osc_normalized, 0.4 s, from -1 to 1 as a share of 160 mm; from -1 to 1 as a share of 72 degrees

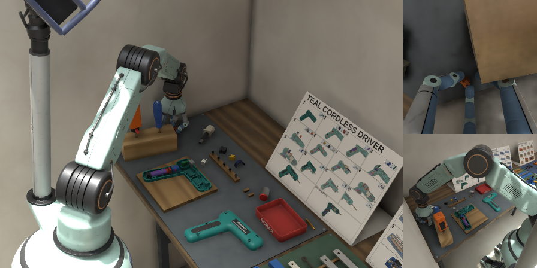R 441 408 19, 0 8 -100, -59 81 6, 26, tips 0 -21 146, 18 10 146, -18 10 146. Base. Camera -339 -1124 1263, 41 69 -59, 86 -51 0

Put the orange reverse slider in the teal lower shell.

[0.000, 0.000, 0.000, 0.000, 0.000, 0.000, 0.79, 0.000, 0.032, 0.002, 0.000, 0.001, 0.006, 0.028, -0.018, 0.002, 0.000, 0.000, 0.000]
